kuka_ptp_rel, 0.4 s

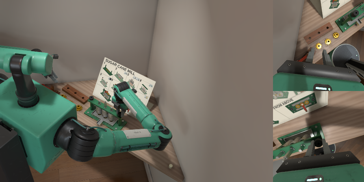R joints 62 31 -79 100 -114 90 75, 556 -108 127, 0 0 -100, -16 -99 0, 26. L joints 78 78 -99 116 -99 48 -7, 515 368 171, 29 -30 -91, -71 -71 0, 29. Torso joints 743. Base. Camera -395 -699 1443, 63 33 -71, 54 -84 8

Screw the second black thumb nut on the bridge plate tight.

R: PTP_REL {A1 -3.47, A2 -0.72, A3 4.71, A4 0.10, A5 -2.60, A6 3.01, A7 42.45}
R: GRIP(0.1)
L: PTP_REL {A1 0.09, A2 0.03, A3 0.06, A4 0.07, A5 0.06, A6 0.13, A7 0.02}
SET_torso({t1 -1.0})
